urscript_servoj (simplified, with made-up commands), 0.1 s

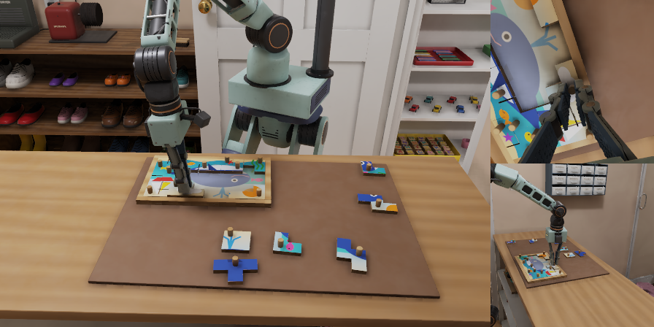R joints 32 45 45 93 -28 57 -88, 553 24 54, -4 11 -99, 94 33 0, 10. Torso joints 308. Base. Camera 1217 507 618, -76 -37 -54, -44 90 0
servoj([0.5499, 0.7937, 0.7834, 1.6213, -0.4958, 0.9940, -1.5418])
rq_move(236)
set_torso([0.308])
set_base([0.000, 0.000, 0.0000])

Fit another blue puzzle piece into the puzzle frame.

servoj([0.5458, 0.8015, 0.7784, 1.6195, -0.5002, 0.9873, -1.5401])
rq_move(255)
